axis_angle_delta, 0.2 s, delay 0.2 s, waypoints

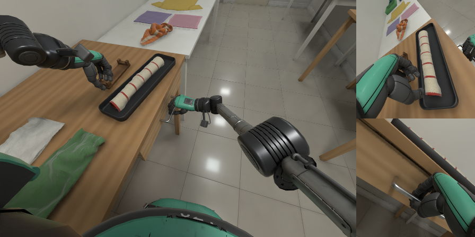R 541 144 761, 5 56 -82, 7 82 57, 0, tips 15 42 123, 21 52 125, 6 49 123, -12 52 121, -28 58 110. L 437 332 1009, 8 -1 -100, -100 0 -8, 26, tips 15 -26 124, 21 -68 125, 4 -67 125, -13 -68 122, -28 -70 109. Base. Head 11 49. Camera 118 17 1318, 57 13 -81, 20 -98 -2

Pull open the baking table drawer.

right position: 0.1 -0.6 -0.1; rotation: 0.30 0.39 -0.87 0.4; thumb: 0.6 3.6 -2.3; index: -0.2 -2.4 -1.2; middle: -0.1 -0.7 -0.4; ring: 0.1 -0.6 -0.2; little: 0.1 -0.4 -0.1
left position: -0.1 -0.1 0.1; rotation: 0.66 -0.75 -0.01 0.1; gripper: 2.7; thumb: 0.0 0.1 0.0; index: 0.0 -0.1 0.0; middle: 0.0 0.1 0.0; ring: 0.0 0.0 0.1; little: 0.0 0.0 0.0
base: 0.0 0.0 0.0
head: -0.5 0.0
